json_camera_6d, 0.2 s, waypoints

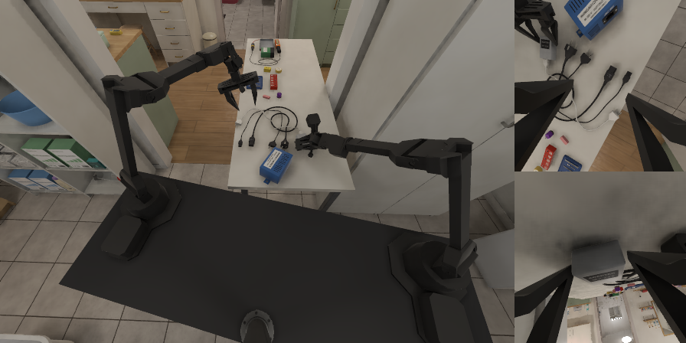R 224 -134 898, -13 -11 99, -98 17 -11, 66. L -44 -265 756, 28 63 72, -96 23 17, 66. Camera 694, 0 -56 -83
{"right": {"position": [0.224, -0.134, 0.898], "rotation": [0.154, 0.979, 0.131, -0.979, 0.169, -0.110], "gripper": 0.066}, "left": {"position": [-0.044, -0.265, 0.756], "rotation": [0.062, 0.741, -0.668, -0.957, 0.235, 0.171], "gripper": 0.066}}

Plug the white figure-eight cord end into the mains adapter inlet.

{"right": {"position": [0.225, -0.144, 0.875], "rotation": [0.158, 0.978, 0.133, -0.979, 0.173, -0.110], "gripper": 0.066}, "left": {"position": [-0.044, -0.265, 0.756], "rotation": [0.063, 0.741, -0.668, -0.957, 0.236, 0.172], "gripper": 0.066}}
